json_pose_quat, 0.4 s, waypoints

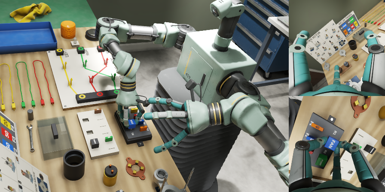R 431 56 70, 3 33 -94, 100 -9 0, 15, tips 0 -35 145, 5 3 146, -5 3 145. L 511 320 368, 84 -42 -35, -43 -90 6, 142, tips 0 82 147, 71 -41 147, -71 -41 147. Base. Camera 886 800 971, -43 -63 -65, -88 44 16
{"right": {"position": [0.431, 0.056, 0.070], "rotation": [0.112, -0.726, -0.667, -0.124], "gripper": 0.015, "thumb": [0.000, -0.035, 0.145], "index": [0.005, 0.003, 0.146], "middle": [-0.005, 0.003, 0.145]}, "left": {"position": [0.511, 0.320, 0.368], "rotation": [0.150, 0.804, -0.167, 0.551], "gripper": 0.142, "thumb": [0.000, 0.082, 0.147], "index": [0.071, -0.041, 0.147], "middle": [-0.071, -0.041, 0.147]}, "base": [0.000, 0.000, 0.000]}

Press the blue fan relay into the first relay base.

{"right": {"position": [0.431, 0.058, 0.066], "rotation": [0.113, -0.721, -0.672, -0.122], "gripper": 0.030, "thumb": [0.000, -0.004, 0.132], "index": [-0.028, -0.017, 0.112], "middle": [0.028, -0.016, 0.112]}, "left": {"position": [0.511, 0.319, 0.368], "rotation": [0.149, 0.804, -0.167, 0.550]}}
